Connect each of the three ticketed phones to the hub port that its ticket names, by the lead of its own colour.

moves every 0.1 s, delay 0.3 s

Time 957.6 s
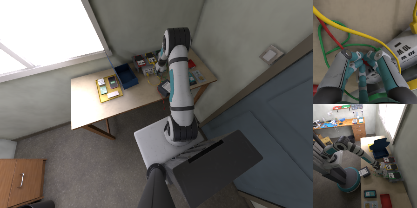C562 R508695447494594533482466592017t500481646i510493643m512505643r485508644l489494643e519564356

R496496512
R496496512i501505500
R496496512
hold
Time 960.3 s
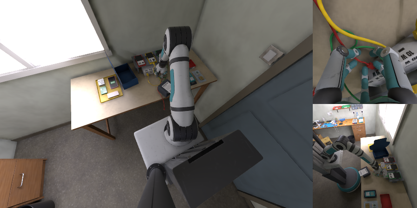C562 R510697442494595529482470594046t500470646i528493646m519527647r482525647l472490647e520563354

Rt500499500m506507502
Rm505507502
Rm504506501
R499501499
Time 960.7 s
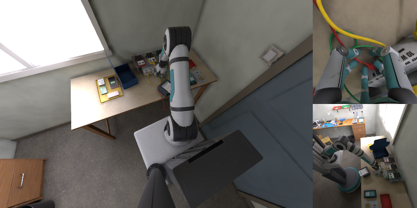C562 R510697442494595529482470594046t500470646i528490646m520527648r482524647l472490647e520563354

Rm503506501
Rm503506501
Rt500500501i501498501m500502501r502498500l502501500
Rt500504501i496502501m497496500r504495500l506502500
R500501500t500508500i493503500m494493499r506493499l509503499
R500500501499500499500t500511499i490504500m492490499r500500499l511504499
Rt500512499i489505499m492489499r500501499
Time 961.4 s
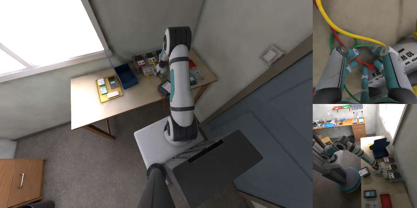C562 R510697442494596529482470594044t500471647i527490647m519525647r483523647l473491647e520563354

R500499501t500505500i495503500m495493500
R500499502t500504500i495503499m496495499l504501500
R501499502t500501499m497497498r503498499l502500499
R500499502t500505498i493503496m494494496r506493497l506502497
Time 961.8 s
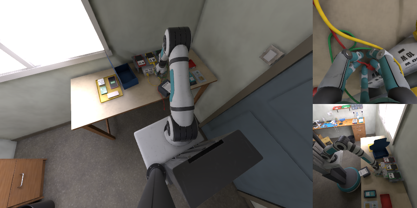C562 R510697442494596528482472594028t500482646i518493647m513516647r482522647l483494646e520563355

Rt500506497i491503495m493493495r508491496l509503495
R500498501
R500498501l506503497
R500498501
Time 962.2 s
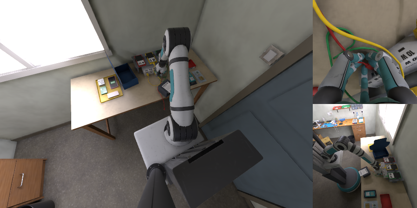C562 R509697444495596528482472594020t500487645i511497644m512511646r484519646l487495645e520564355

R500499501m492496496
R500499501
hold
R500499501
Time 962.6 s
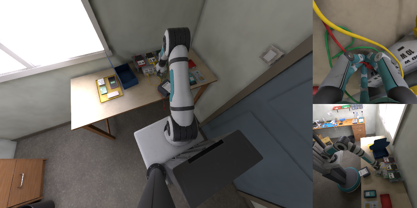C562 R509697444495596528482472594018t500488644i509497643m512509645r485517645l489496644e520564355

hold
hold
hold
hold
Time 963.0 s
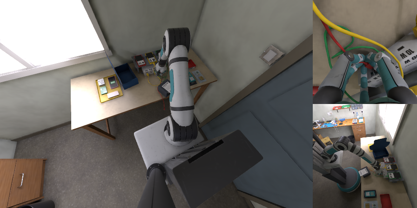C562 R509697445495596528482472594017t500488644i509497643m512509645r484516645l489496644e520564355

hold
R500498501t500505498i494502497m490494495r508494496l508503496
R500498502t500505497i493503496m489493494r509493495l508504495
R500498503l508504495
R500498503t500505497i493503496l508504495
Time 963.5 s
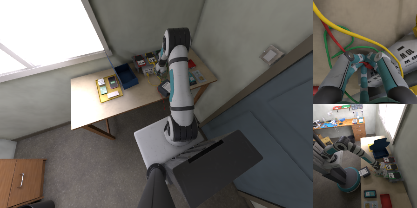C562 R509697445495596528482472594016t500488644i509497643m512508645r485516645l489495644e520564355

R499497503
R499497504
R499497505
R499497505
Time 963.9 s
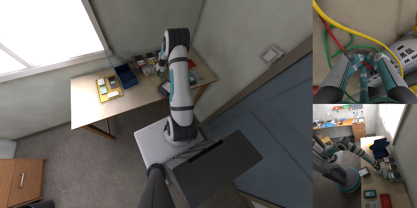C562 R509697445495596528482472594015t500489644i508497643m513507645r485514644l490495644e520565356

R499496506502500501500
R498496506
R498496506t500506497
R498495507
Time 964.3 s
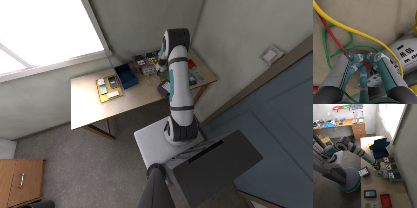C562 R509697446495596527482472594014t500488644i508496643m513506645r485512644l491495644e520565356

hold
hold
hold
R498495507502500500500t500508496i492505495m487494493r510496496l510506494
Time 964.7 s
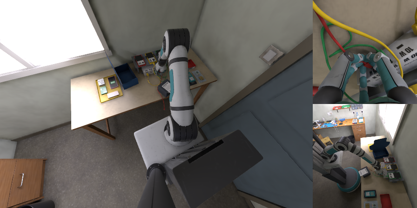C562 R509697446494596528482472594014t500487645i508496643m513506644r485511643l490494644e520565356

R498495508t500509495i491505494r510496495l510507493
R497494509r510496495
R497494510502501500500m487494493l511507493
R497494510
R497493511502500500500
R496493512502500500500
R496493512
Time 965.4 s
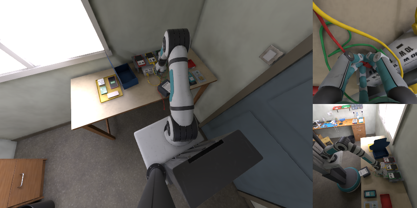C562 R508697447494596529482471594013t500487645i507495643m513504644r485509643l490495644e520566357

R496493512m487496493
hold
hold
R497494510t500509495i493506495m488497494r510499497l510506493
R498494508t500508496i494506496m489498495r509500498l508505494
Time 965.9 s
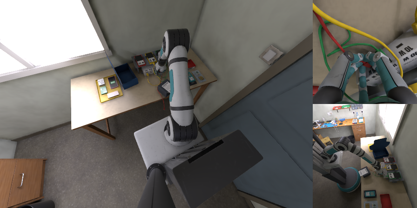C562 R508696447494596529481471594013t500486645i507494643m512503644r485509642l490494644e519566357

R498495506m489499495r508501498l508505495
R498496505501501500500t500507497i495505497m489499496r508501498l507505495
R499496503500501500500
R499497502i496505497m490499496r508501498l507504496
R500497501
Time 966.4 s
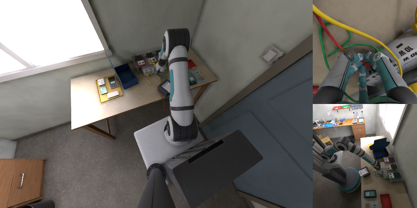C562 R509696447494595529482470594014t500486645i507494643m512504644r485509643l490495644e520565356

R500498499500500499500r508500498
R501498498
R501499496499500500500i496503498
R501499495
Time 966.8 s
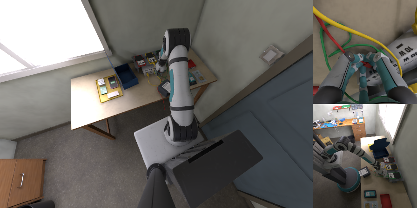C562 R509697446494596529482471594014t500488645i507496643m513506645r485511643l490496644e520565356

R502500494t500504498i497502498m490498496r507500498l505501497
Rt500503499i498501499m491498497r506500499l504500498
Rt500503498i497501498m490496496r506498498l505500497
Rt500504498i496501498m489495495r507496497l506500497
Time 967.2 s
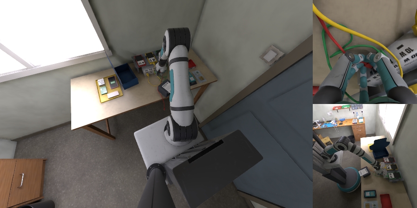C562 R509697445494596528482471594015t500489645i508497643m513508645r485513644l490498644e520564355

Rt500505497i495501497m489494494r508495496l507500496
hold
hold
Rt500507496i492502495m487491492r510492494l510501494
R500499498i491502495m488489492l511501494
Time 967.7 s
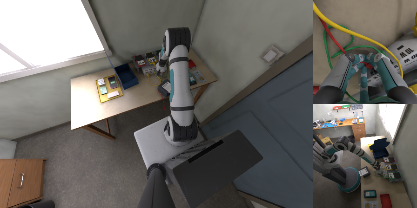C562 R509697444494596528482471594016t500489645i508498643m513509646r485515645l490499644e520564355

R500499499t500501498i498500498m492494494r507496496l504499496
R500499499t500490501i511496502m499505499r502503500l492495501
Rt500483502i519494504m505512501r498508502l484493502
Rt500484502i519494504m503515501r498509502l483493503
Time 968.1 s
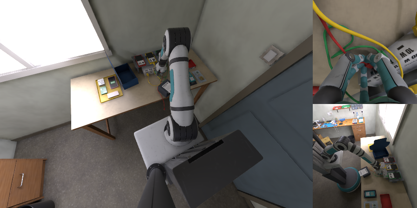C562 R509697445494596528482471594015t500490644i507498642m513508646r486514645l491499644e520564355

Rt500487502m504514502r498509502l488496502
R500498500t500492501m504514502
R501498499t500495500i506497502m504515503r500501500
R501498499t500497500i506496502m504516503
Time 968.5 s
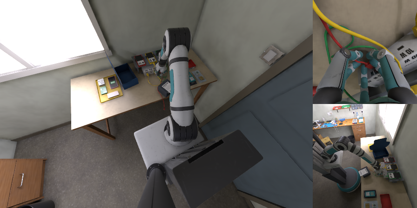C562 R509697444494596528482472594033t500474646i522494645m515514644r484521646l476492646e520564355

R501497498t500499499i503497501m501510502r501498499l501500499
R501497498t500508498i493501497m495498499r506492496l509503496
R501497498t500515494i482504491m488488493r511484491l519506491
R502497497t500522490i473508484m482478485r516477484l527509484
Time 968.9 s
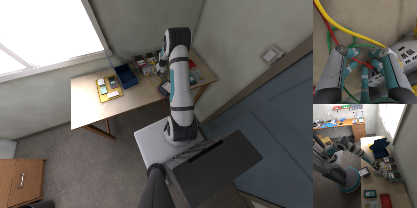C562 R510697444494596528482472594041t500468646i525493646m517518644r483524647l473491646e520564355

R503496496m483480485r516479485l521507487
R502495496t500489506i516495508m505513505r495512506l483494508
R501494496t500481510i524494512m511518509r489518510l477493511
R502492496t500479509i527493512m512521509r487520509l475492510
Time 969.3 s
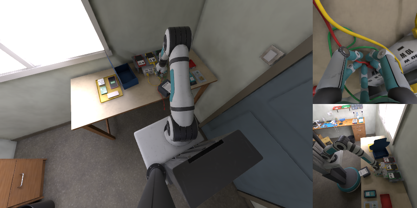C562 R510696443494596528482472594018t500482641i510497638m512512642r488512641l488496639e521563354

R501492499500500500500t500487505i511497504m511518507r495507503l490497503
R501494499t500492502i501499499m504507502r500500499l500500499
R501495499t500497501i497501499m499498500r502497499l505501499
R501496499t500500499i497501499m498495499l504501499
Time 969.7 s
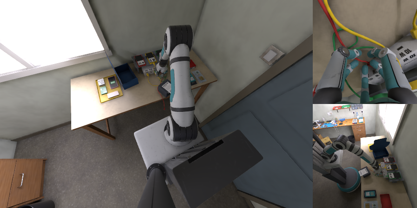C562 R511694442494596528482471594046t500468648i529491648m517524647r482525648l469490648e521561353

Rt500502499m497495498
R500498499t500504499
Rt500504499m499498499
Rt500505499
